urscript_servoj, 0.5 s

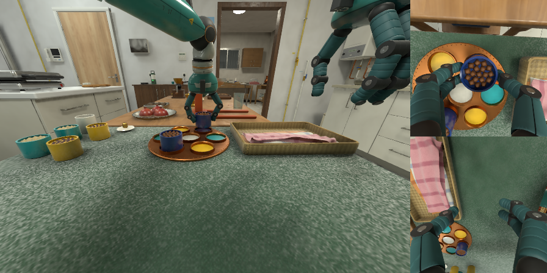R joints 108 81 -67 123 104 -92 -113, 424 -217 168, 0 0 -100, -100 0 0, 71, tips 0 -45 145, 12 44 146, -12 44 147. L joints 120 27 -98 54 -81 68 -37, 667 5 63, 23 -1 -97, -1 -100 0, 51, tips 0 35 145, 12 -33 147, -12 -32 147. Torso joints 398. Base. Head 0 22. Camera 190 0 182, 93 0 -38, 0 -100 0
servoj([1.8892, 1.4091, -1.1691, 2.1381, 1.8095, -1.6083, -1.9651]) # right
rq_move(111) # right
set_thumb([0.000, -0.045, 0.145]) # right
set_index([0.012, 0.044, 0.146]) # right
set_middle([-0.012, 0.044, 0.147]) # right
servoj([2.1013, 0.4694, -1.7116, 0.9495, -1.4200, 1.1782, -0.6500]) # left
rq_move(153) # left
set_thumb([0.000, 0.035, 0.145]) # left
set_index([0.012, -0.033, 0.147]) # left
set_middle([-0.012, -0.032, 0.147]) # left
set_torso([0.398])
set_base([0.000, 0.000, 0.0000])
set_head([-0.0016, 0.3848])

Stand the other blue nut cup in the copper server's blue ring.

rq_move(110) # right
servoj([2.0831, 0.4668, -1.7178, 0.9544, -1.4314, 1.1588, -0.6426]) # left
rq_move(183) # left
set_thumb([0.000, 0.025, 0.143]) # left
set_index([0.012, -0.024, 0.145]) # left
set_middle([-0.012, -0.025, 0.146]) # left
set_head([0.0002, 0.3825])
